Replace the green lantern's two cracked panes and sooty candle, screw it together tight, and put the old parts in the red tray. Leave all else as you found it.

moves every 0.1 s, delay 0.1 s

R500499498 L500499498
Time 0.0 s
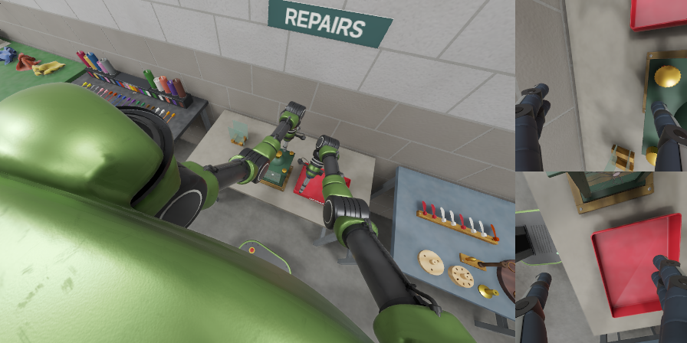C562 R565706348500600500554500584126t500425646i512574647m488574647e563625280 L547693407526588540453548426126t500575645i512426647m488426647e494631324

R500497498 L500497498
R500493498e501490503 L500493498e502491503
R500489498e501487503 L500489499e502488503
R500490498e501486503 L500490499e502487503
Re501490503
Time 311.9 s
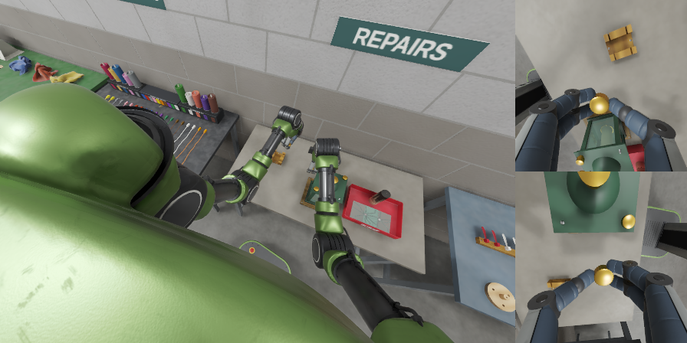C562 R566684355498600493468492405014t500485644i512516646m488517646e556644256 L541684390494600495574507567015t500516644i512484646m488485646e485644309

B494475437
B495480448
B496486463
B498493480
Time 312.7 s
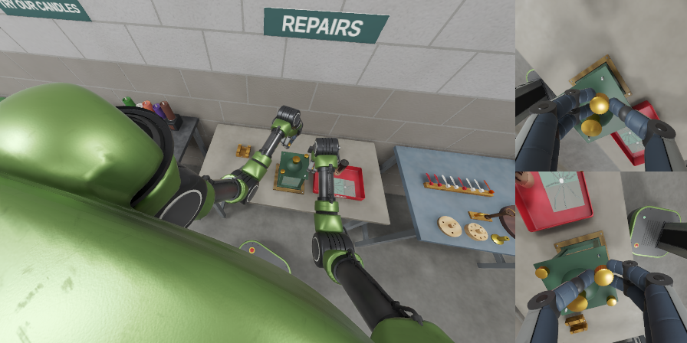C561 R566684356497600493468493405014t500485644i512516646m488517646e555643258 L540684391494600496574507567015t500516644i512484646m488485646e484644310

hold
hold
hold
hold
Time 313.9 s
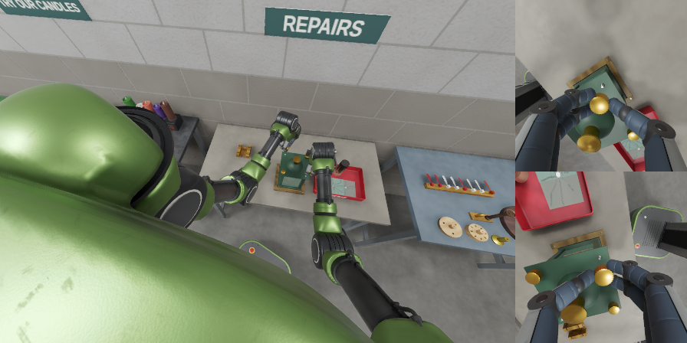C561 R565692356498600493468492405014t500485644i512516646m488517646e555644257 L540692391494600495573507568015t500516644i512484646m488485646e484644309

L500504499
Rt500509497i500493498m500488495
hold
Lt500491497i500509496m500510496
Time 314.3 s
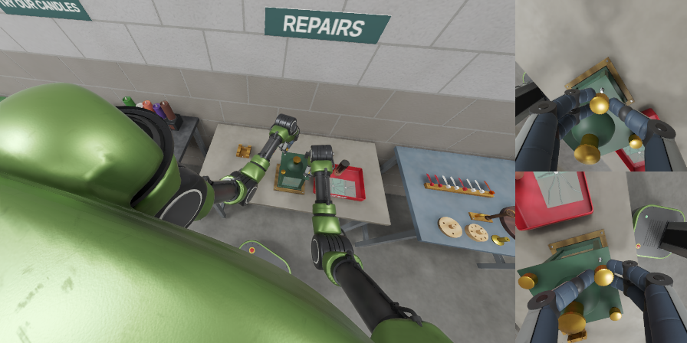C561 R565695356498600493468492405014t500485644i512516646m488517646e555644256 L539695391495600495573507568015t500516644i512484646m488485646e483644308

hold
R501501499 L501501498
R502503500 L501503498
R502506500 L501505497
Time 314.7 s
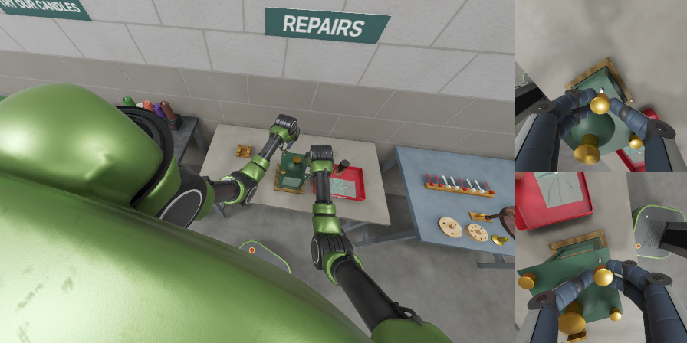C561 R565695356498600493468493405014t500484645i512515646m488516646e555644256 L539695391495600495573507568015t500517645i512485645m488485646e483644309

R502506499 L501506498
R501507499 L501506498
R500507498 L500507499
R500507498 L500507498
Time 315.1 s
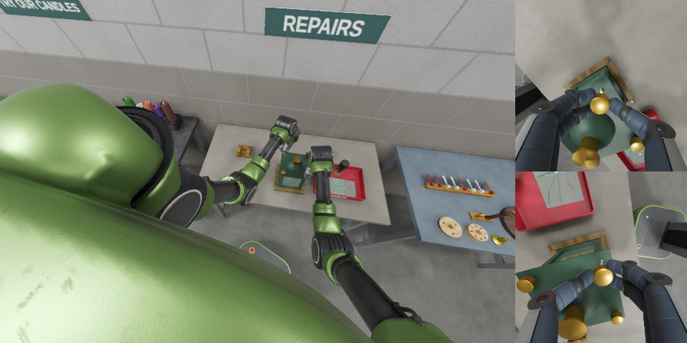C561 R565698356498600493468493405014t500484645i512515646m488516646e556644256 L540698391495600495573507568015t500517645i512485645m488485646e483644308

R500507499 L500507498
R500507499 L500507498
R500507499 L500506499
R500507499 L500507499
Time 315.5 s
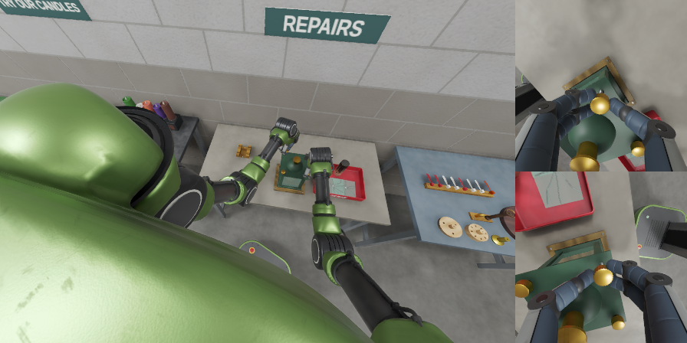C561 R565700356498600493468492405014t500484645i512515646m488516646e556644256 L540700391495600495573507568015t500517645i512485645m488485646e483645308

R500507498 L500507499
R500507498 L500507499
R500507498 L500506499
R500507499 L500506499i500507498
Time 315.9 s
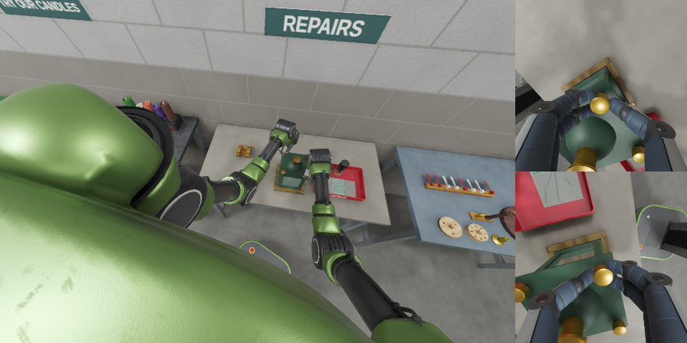C561 R565702356498600493468492405014t500484645i512515646m488516646e556644256 L540702391495600495573507568015t500517645i512485645m488485646e483645308

R500507499 L500506498
L500505498
hold
R500499499 L500498499
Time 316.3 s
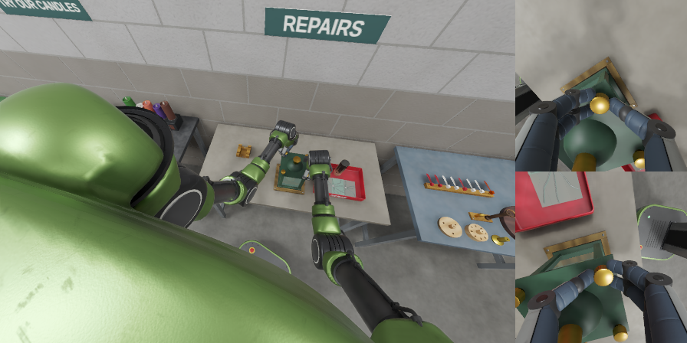C561 R565704356498600493468493405014t500484644i512515646m488516646e556644257 L540704391495600495573507568015t500517645i512485646m488485646e484645309

hold
hold
L501498499
hold
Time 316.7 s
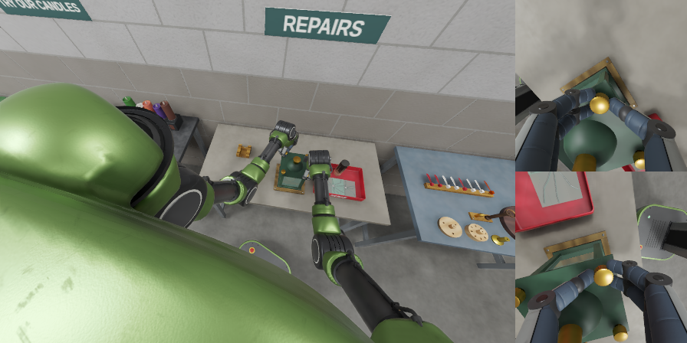C561 R565704356498600493468492405014t500484644i512515646m488516646e556644257 L540704391495600495573507568015t500517645i512485646m488485646e484645308

hold
hold
L501500499
hold
hold
Li500509497
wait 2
R500499499501510500500t500511496i500492498 L500500498500515500500t500490497i500510496m500511496
R501500498500522500500t500513495i500491497m500487495 L499499498500531500500t500489496i500511496
R501500497500542500500 L499499498500551500500t500488496m500512496
